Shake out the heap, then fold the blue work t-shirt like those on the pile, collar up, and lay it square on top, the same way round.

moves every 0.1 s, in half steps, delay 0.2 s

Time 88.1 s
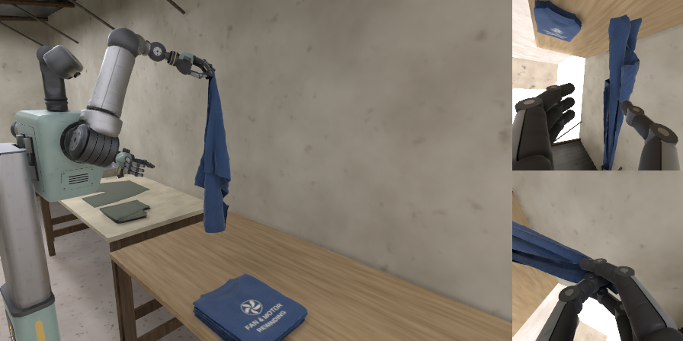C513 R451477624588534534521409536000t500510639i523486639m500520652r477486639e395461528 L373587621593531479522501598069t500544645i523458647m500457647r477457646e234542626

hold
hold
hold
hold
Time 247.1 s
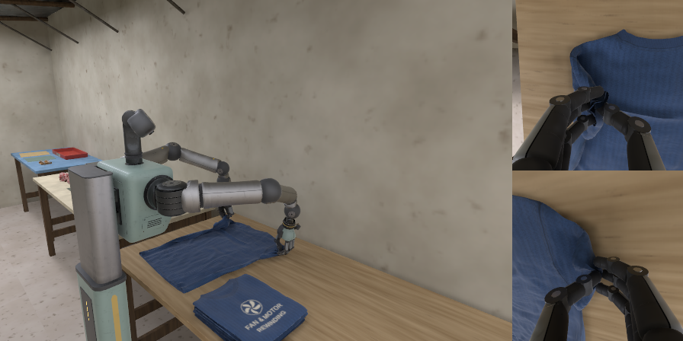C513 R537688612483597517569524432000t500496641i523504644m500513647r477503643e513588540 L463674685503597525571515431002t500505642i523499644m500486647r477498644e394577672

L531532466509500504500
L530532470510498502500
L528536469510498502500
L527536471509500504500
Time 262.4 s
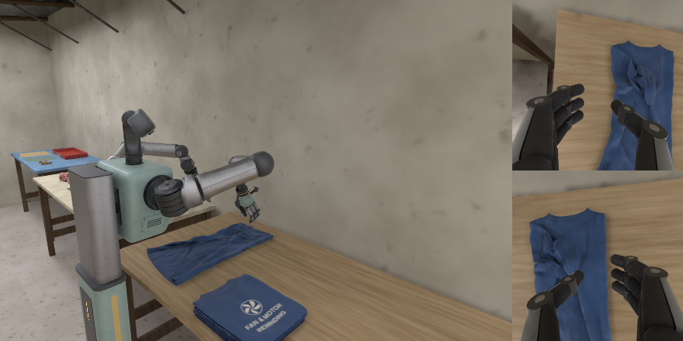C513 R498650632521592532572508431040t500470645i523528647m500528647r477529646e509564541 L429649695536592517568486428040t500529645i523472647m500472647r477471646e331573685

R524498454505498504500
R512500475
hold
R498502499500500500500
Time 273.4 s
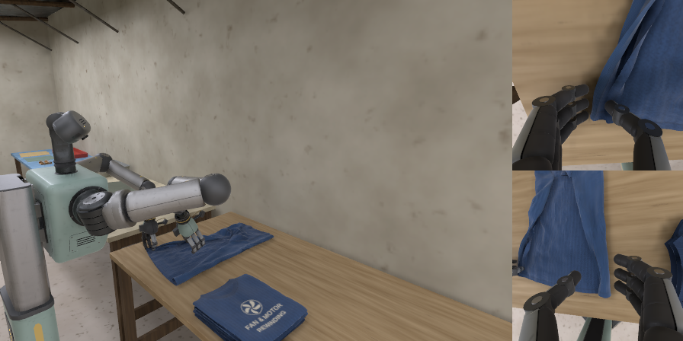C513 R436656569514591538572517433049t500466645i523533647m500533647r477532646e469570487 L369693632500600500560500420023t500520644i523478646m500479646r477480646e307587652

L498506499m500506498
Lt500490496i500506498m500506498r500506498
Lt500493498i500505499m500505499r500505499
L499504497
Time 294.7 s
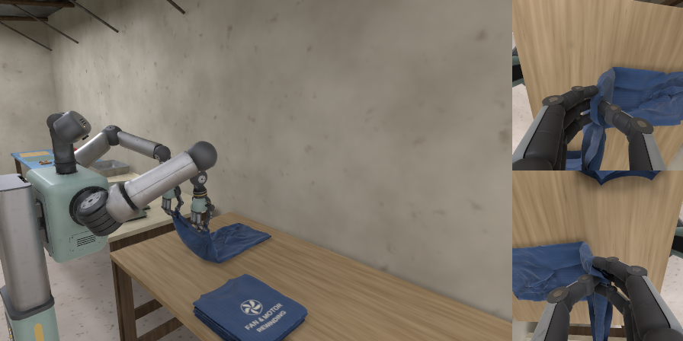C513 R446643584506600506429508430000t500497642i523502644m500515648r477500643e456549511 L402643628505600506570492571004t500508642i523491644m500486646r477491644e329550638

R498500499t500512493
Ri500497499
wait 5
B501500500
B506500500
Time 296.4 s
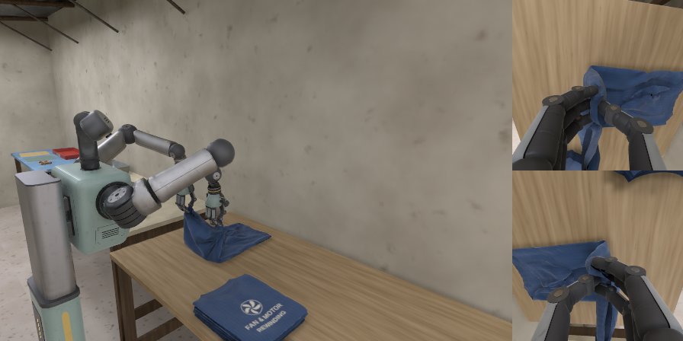C513 R463643601506600506429509430000t500498642i523501643m500515648r477499643e474549529 L419643645505600506570492571004t500508642i523491644m500486646r477491644e346550656

B549500500
B544500500
B539500500
B531500500
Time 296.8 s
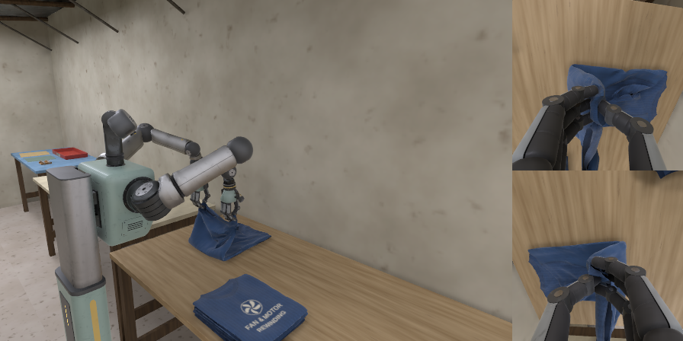C513 R479644616506600506429509430000t500498642i523501643m500515648r477499643e489549543 L434644661505600506570492571004t500508642i523491644m500486646r477491644e362550671

B523500500
B514500500
hold
hold
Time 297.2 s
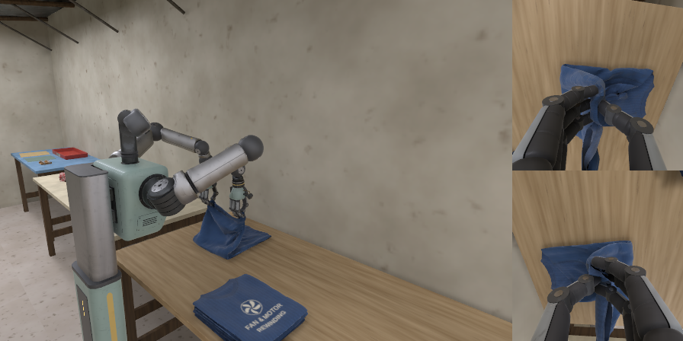C513 R486644624506600506429508430000t500498642i523501643m500515648r477499643e496549551 L442644668505600506570492571004t500508642i523491644m500486646r477491644e369550678

hold
hold
hold
hold
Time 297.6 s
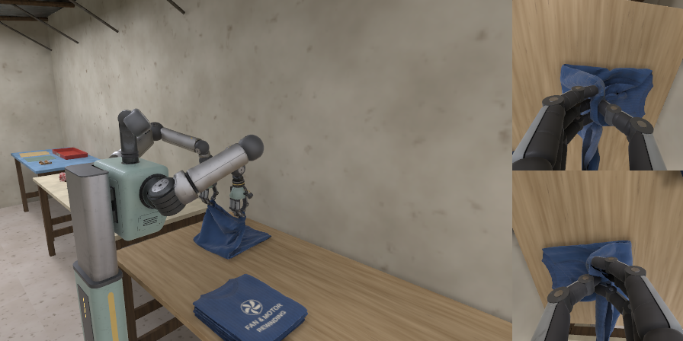C513 R486643623506600506429509430000t500498642i523501643m500515648r477499643e496549551 L441643668505600507570492571004t500508642i523491644m500486646r477491644e369550678

hold
hold
hold
hold
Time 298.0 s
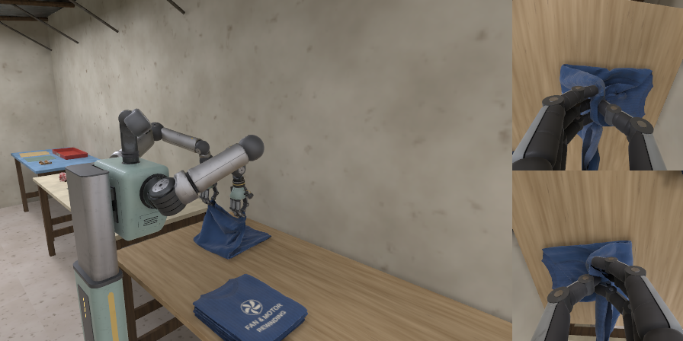C513 R486643624506600506429509430000t500498642i523501643m500515648r477499643e496549551 L442643668505600506570492571004t500508642i523491644m500486646r477491644e369550678

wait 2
R504506506 L505506504
R511512514 L513512515501500498500
R519522525503500499500 L520522523
R525526532504500497500 L527526528502500496500
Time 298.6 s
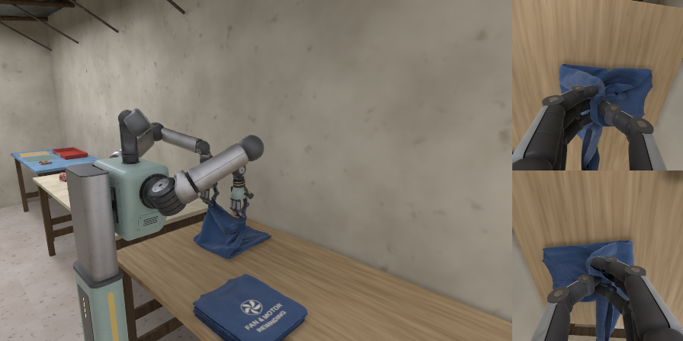C513 R487644625506600506429509430000t500498642i523501643m500515648r477499643e496550552 L443644669506600507570491571004t500508642i523491644m500486646r477491644e370551678

R525528532 L528528529504500497500
R525530532504500497500 L528530531504500497500
R525530532 L528530529504500497500
R525532532504498497500 L528530529502502496500
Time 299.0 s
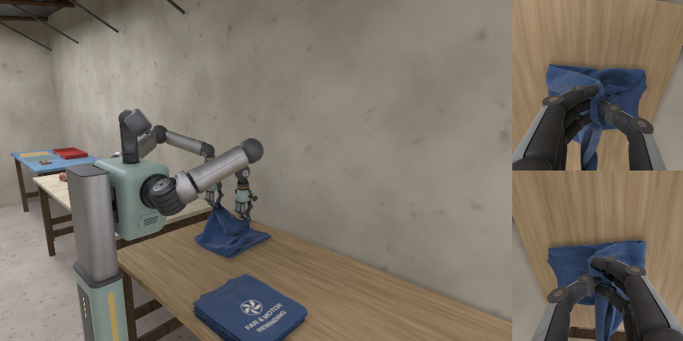C513 R493650632508599508429511430000t500498642i523501643m500515648r477499643e496554557 L449650676507599508570490571004t500508642i523491644m500486646r477491644e374555678

R525532532 L527532528502502496500
R523532531504500497500 L527534528504500497500
R521534530 L527534528504500495500
R522536528504500497500 L525534527
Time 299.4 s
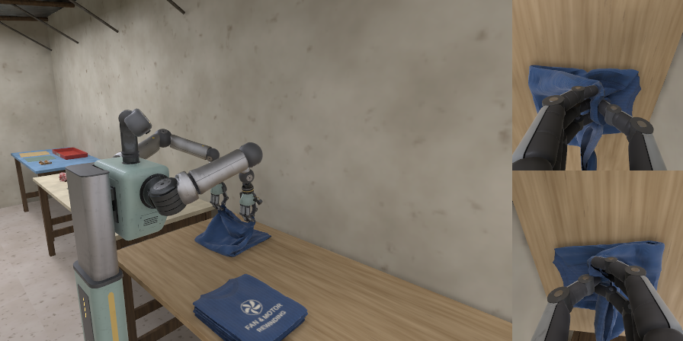C513 R499657639509599509430513430000t500498642i523501643m500515648r477499643e495559563 L455657682509599509570487570004t500508642i523492644m500486646r477491644e380560678

R522536528504500497500 L524534524502500496500
R522536528504500497500 L524536524504500497500
R520538527504500497500 L526536525504500495500
R520538527504500497500 L524538524504500495500
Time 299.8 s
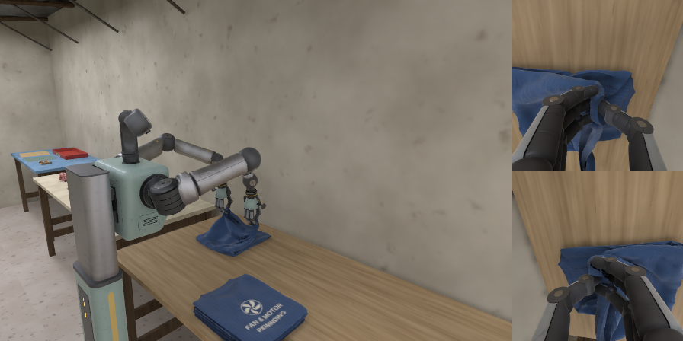C513 R504665646511599511430515430000t500498642i523501643m500515648r477499643e493565569 L461665688511599511570485570004t500508642i523492644m500486646r477491644e384566677

R519538526504500495500 L522540524e525524490
R519540526 L522540524504500497500
R519540525504500497500 L523538522504500495500
R520540523504500497500 L521540521m500510497
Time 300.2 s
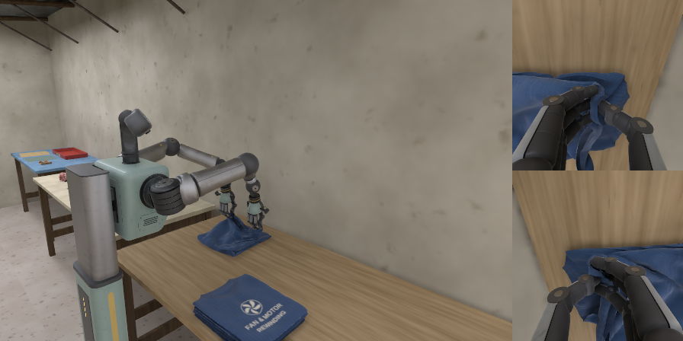C513 R509673652513598513431518430000t500498642i523500643m500515648r477499643e491572574 L466673694513598513569482570004t500508642i523492644m500486646r477491644e390571675

R513532519504500497500 L516532518504500497500
R507522512 L512522512
R504512506 L505512504
R500506500501500498500 L500504500501500498500
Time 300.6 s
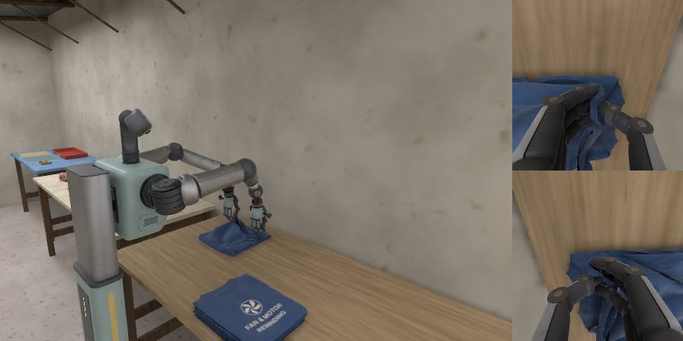C513 R513680656514598514431520431000t500498642i523500643m500515648r477499643e489578578 L470680698514598515569479569004t500508642i523492644m500486646r477491644e394577673

hold
R499500497
hold
hold
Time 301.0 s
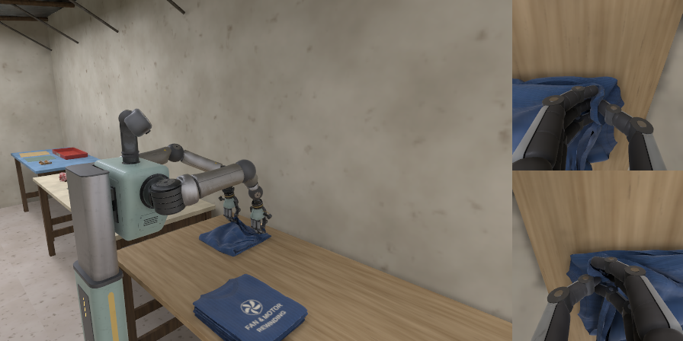C513 R513681656515598515431521431000t500498642i523500643m500515648r477499643e489578579 L471681698515598515569479569004t500508642i523492644m500486646r477491644e394578673

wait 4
R497500496
R494500495 L495500496 B502499500
R490500493 L490500493 B504499500
R486502491 L486502491 B507498500
R483502490 L480502491 B509497500
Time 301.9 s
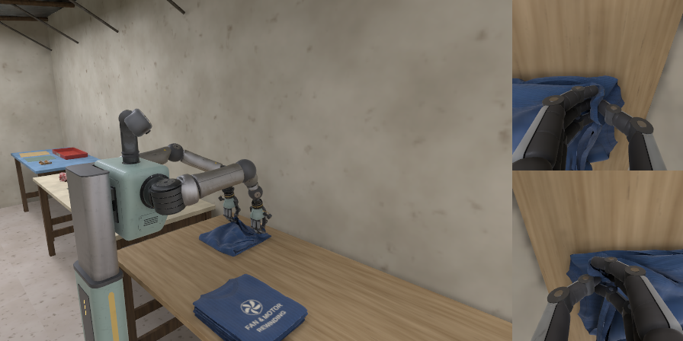C513 R513680656515598515431521431000t500498642i523500643m500515648r477499643e490578579 L471680698515598515569479569004t500508642i523492644m500486646r477491644e393577674

R479502488 L477502487 B512496500
R477502487 L477502487 B513496500
R474500485 L474502485 B514496500
R474500485 L472502485 B514496500
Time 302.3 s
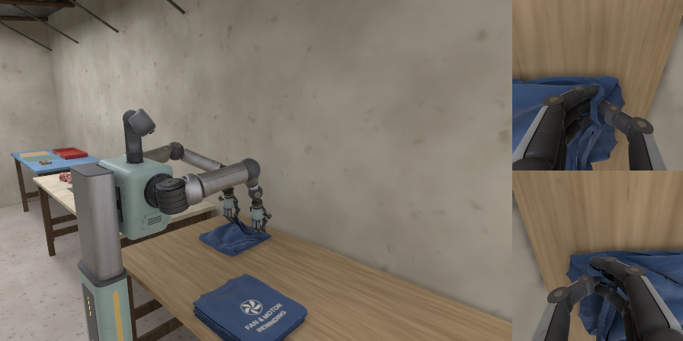C513 R513681656515598515431521431000t500498642i523500643m500515648r477499643e496577579 L471681698515598515569478569004t500508642i523492644m500486646r477491644e394576679

R472500485 L470500484 B514496500
R474502485 L475500484 B513496500
R476500484 L476500484 B513496500
R480500486 L479500488497500501500 B512496500
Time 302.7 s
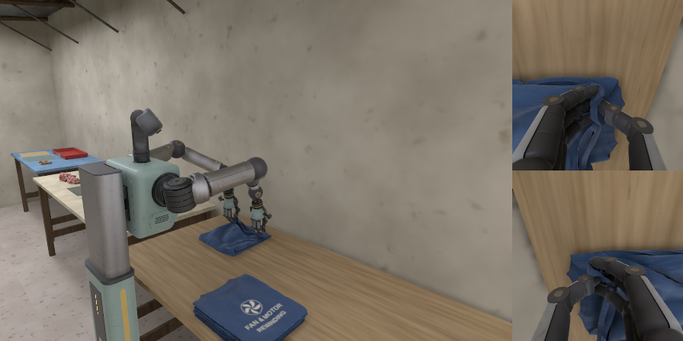C513 R513681656515598515431521431000t500498642i523500643m500515648r477499643e503576580 L470681698515598515569478569004t500508642i523492644m500486646r477491644e394574685

R484502488 L482500492 B510497500
R485500491 L486500491500500500500 B507498500
R487500494 L490500493 B504498500
hold
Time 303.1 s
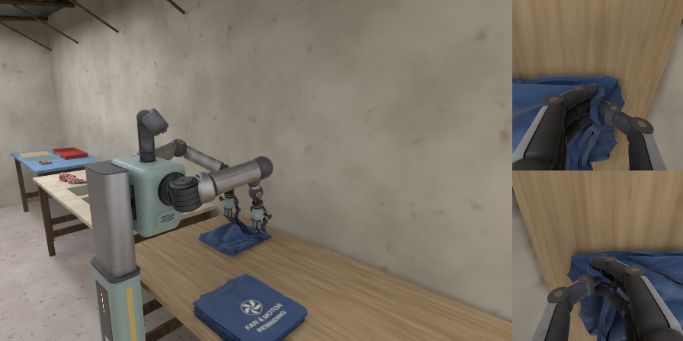C513 R513681656515598515431521431000t500498642i523500643m500515648r477499643e508575581 L471681698515598515569479569004t500508642i523492644m500486646r477491644e395574689

hold
L498502499
hold
hold
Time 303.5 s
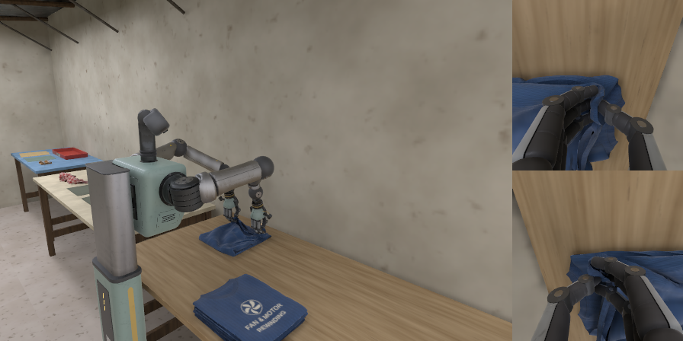C513 R513681656515598515431521431000t500498642i523500643m500515648r477499643e508575581 L471681698515598515569479569004t500508642i523492644m500486646r477491644e395574689

L499500497
R499500497
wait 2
R501504503499500502500 L502504501499500502500
R503508508496500503500 L505506504496500503500
R506512511493500506500 L507512508495500506500
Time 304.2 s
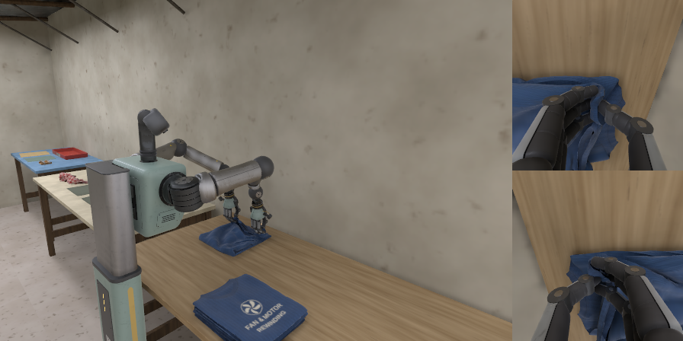C513 R513681656515598515431521431000t500498642i523500643m500515648r477499643e508575581 L471681698515598515569479569004t500508642i523492644m500486646r477491644e396574689

R508514515492500507500 L509514513492500507500
R509516518491500509500 L512516512491500509500
R508518515491500509500 L510516511491500509500
R507520512489500508500 L510518511491500509500
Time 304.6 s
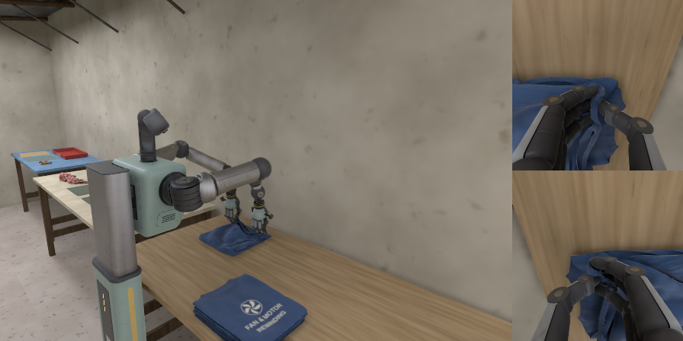C513 R515683659510599510430514430000t500498642i523500643m500515648r477499643e504579587 L473683700510599509570486570004t500508642i523492644m500486646r477491644e401577686

R509518513489500510500 L508518511491500509500
R506514511491500509500 L507514508491500509500e535534481
R503510508495500506500 L506510505495500506500e527530484
R501506503
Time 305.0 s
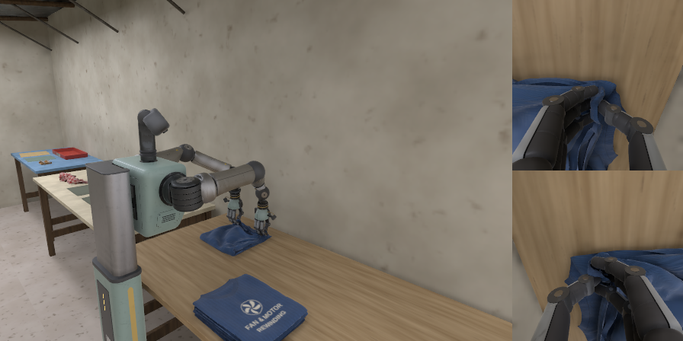C513 R516687662502600502429503429000t500498642i523500643m500515648r477499643e496585595 L475687702502600502570497571004t500508642i523492644m500486646r477491644e409582681

hold
L498500499500500500500
hold
hold
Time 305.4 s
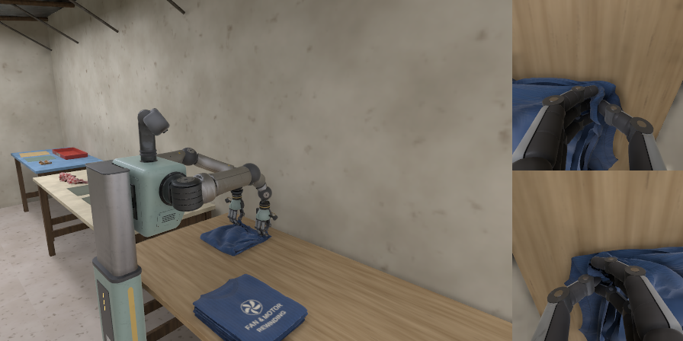C513 R517688663500600500429500429000t500498642i523500643m500515648r477499643e495586596 L475688702500600500570500571004t500508642i523492644m500486646r477491644e410584680

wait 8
Rt500508495i500501500m500486495r500502500 Lt500491496i500502499m500508497r500503499
R500500500t500496499i500511502m500496497r500511502 L500500500t500502500i500495501m500501499r500496501
R499500502t500482502i500520503m500505498r500520503 Lt500513503i500488502m500493500r500488502
R499500502497500501500t500479503i500521503m500508499r500521503 L501500498499500502500t500516503i500487502m500492500r500487502
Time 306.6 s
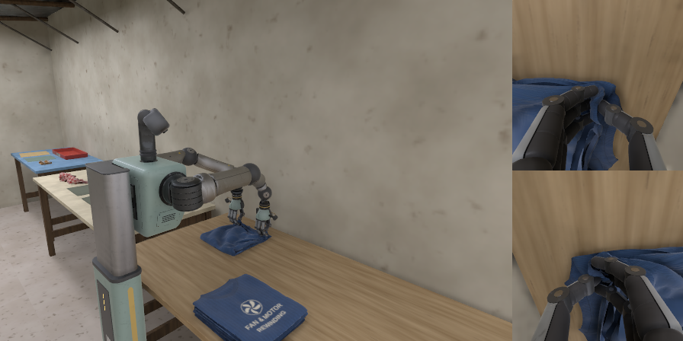C513 R517688663500600500429500429000t500497642i523502643m500515647r477502643e495586596 L475688702500600500570500571005t500508642i523490644m500485646r477490645e410584680

R499500502t500480503i500518502m500510500 L501500498t500517502i500489501m500491500r500489501
R497500501t500489501i500513501m500505501 Lt500509501i500494500m500495500r500495500
R498500499t500495500i500509500 L498498499i500498500m500498500r500498500
R497498501499500502500t500498500i500506500m500501500r500502500 L499498497499500502500t500502500i500498500m500499500r500498500
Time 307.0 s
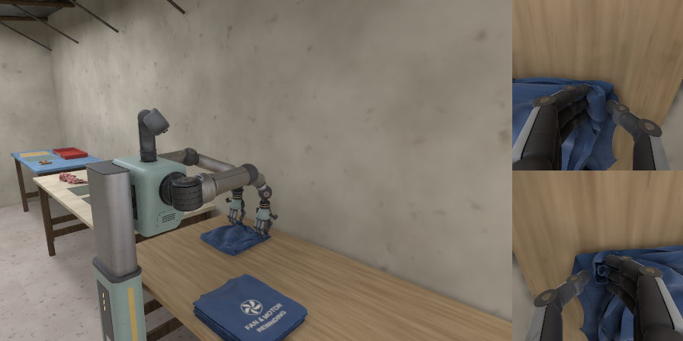C513 R517687664499600499430499429029t500476645i523524646m500523646r477522646e492587598 L475688703499600500570501571030t500524645i523478646m500477646r477478646e412584679

Rt500496500i500508500m500504500r500505500 L499498497t500505500i500495500m500496500r500495500
R497500501t500492500i500510500m500508500r500508500 L499498497497500501500t500508500i500491500m500492500r500491500
R500498500497500501500t500491500i500511500m500509500r500509500 Lt500508500i500491500m500491500r500491500
L499498497t500506500
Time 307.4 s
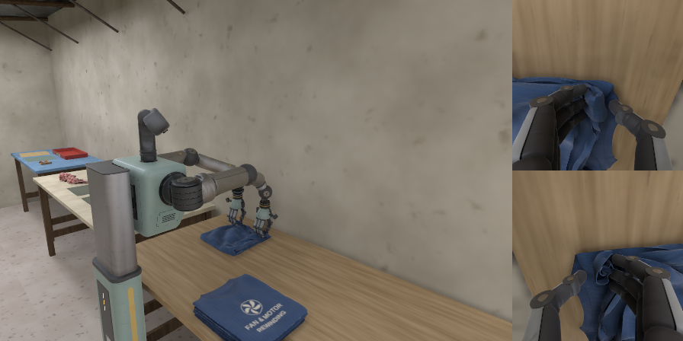C513 R517687664498600499430498429037t500472645i523533646m500527647r477527646e491588599 L475687702498600498570502571038t500529645i523473646m500473646r477473646e412584679

R496498498499500502500i500501500 L497498496499500502500
R496498498499500502500i500495500
L499500497499500502500
Ri500496500 L497500496
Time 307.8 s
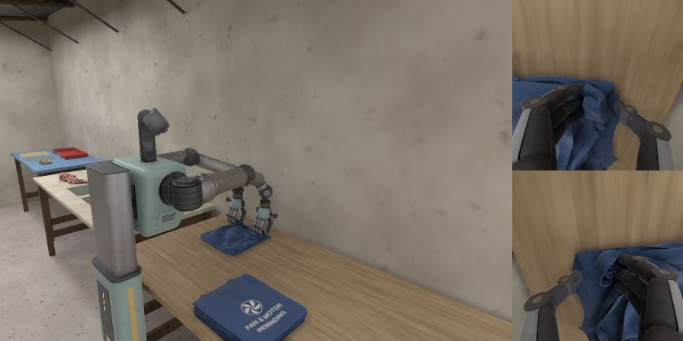C513 R517686664497600497430496429049t500466645i523537646m500533647r477533646e489589601 L475686702497600497570504571049t500534645i523467646m500467646r477467646e413584678

R499500497
hold
Ri500499500
hold
hold
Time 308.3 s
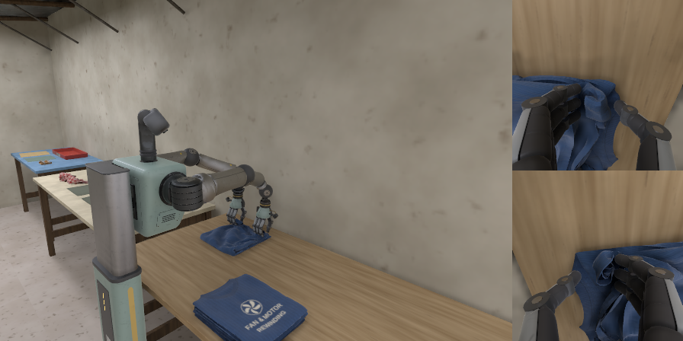C513 R517686664497600497430496429049t500466645i523534646m500533647r477533646e488589601 L475686702497600497570504571050t500534645i523467646m500467646r477467646e413584678

hold
hold
R497500496
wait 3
R501502498501500498500 L502502501502500496500
R503504499504500495500 L506502505505500494500
R505504503509500491500 L510504511508500493500
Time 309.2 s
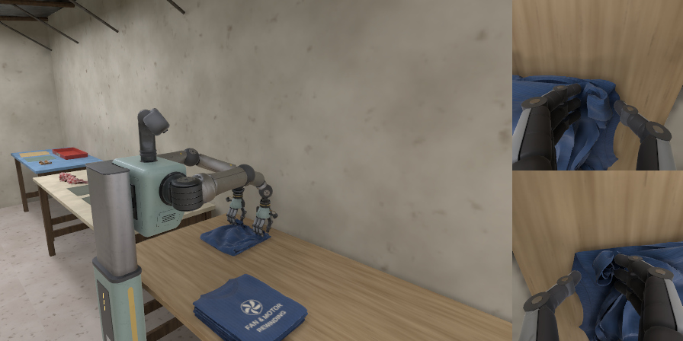C513 R517686664497600497430496429049t500466645i523534646m500533647r477533646e489589601 L476686702498600497570503571050t500534645i523467646m500467646r477467646e413584678

R508502506511500490500 L514502513510500489500
R511500510511500490500 L514502513510500489500
R511500514511500492500 L516498514511500490500
R512498517511500492500 L516498514511500492500
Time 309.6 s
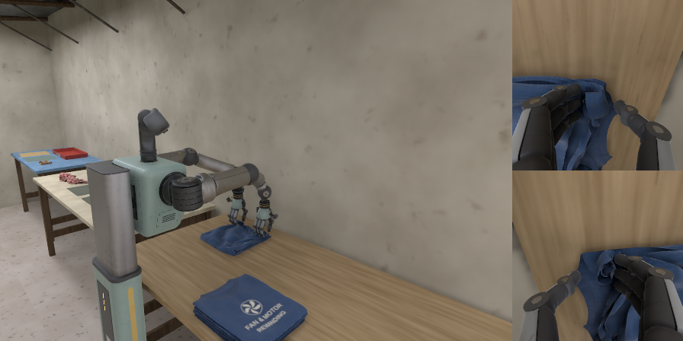C513 R519687666505600504430506429049t500466645i523534646m500533647r477533646e494586597 L479687705505600504570494571050t500534645i523467646m500467646r477467646e410584680

R515498516511500492500 L516496514509500491500
R516498514511500492500 L514498513509500491500
R515498516509500491500 L516498514509500491500
R515498516509500491500 L515498516509500491500i500500501
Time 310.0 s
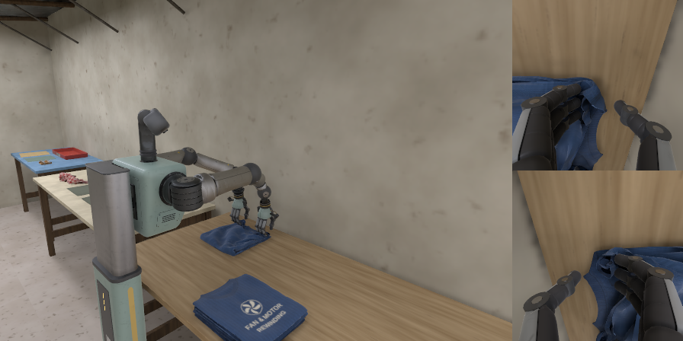C513 R522686670511599511430515430049t500466645i523534646m500533647r477533646e496586595 L482686709511599511570485570050t500534645i523467646m500467646r477467646e409584681

R515498516508500493500 L515498516509500491500
R515498516510500493500 L515498516509500491500i500501501
R513500515508500493500 L515498516508500493500i500502500
R513500510508500493500 L512500512507500494500
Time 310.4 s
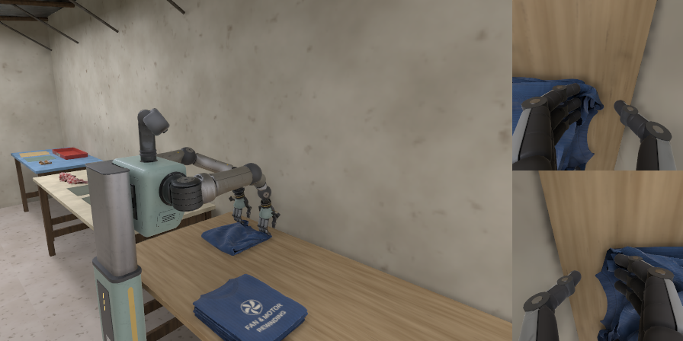C513 R526686674517597517431524431049t500466645i523534646m500533647r477533646e496586595 L486686713517597517568476569050t500534645i523466647m500467646r477467646e408584682

R509500509 L508500506504500495500
R505500503504500497500 L504500502
L500500500501500498500
hold
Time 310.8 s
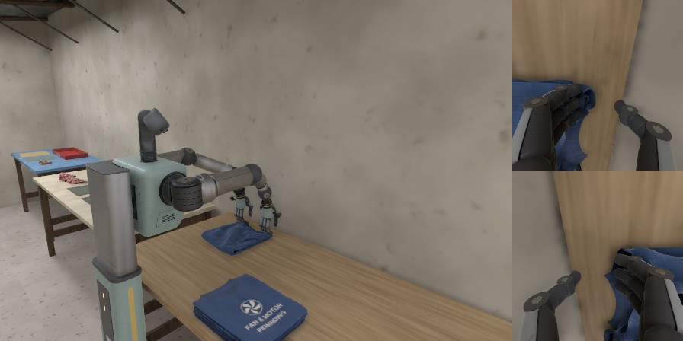C513 R528686676520596520433529432049t500466645i523534646m500533647r477533646e497586594 L488685715520596520568471568050t500534645i523467647m500467646r477467646e408585682

hold
R498500499
R498498499 L498498499
R497486496497500501500 L498486499499500502500
R494472493496500505500 L497472496496500505500
R489458486491500509500 L493458492492500507500
